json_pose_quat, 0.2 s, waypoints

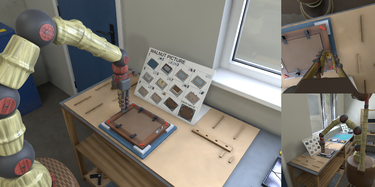R 579 49 870, 0 1 -100, 20 98 0, 22. Camera -37 -628 1597, 61 54 -58, 66 -75 -2
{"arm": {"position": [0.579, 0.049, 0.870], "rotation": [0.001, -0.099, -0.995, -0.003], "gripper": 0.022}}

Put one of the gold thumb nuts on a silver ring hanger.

{"arm": {"position": [0.580, 0.050, 0.866], "gripper": 0.016}}
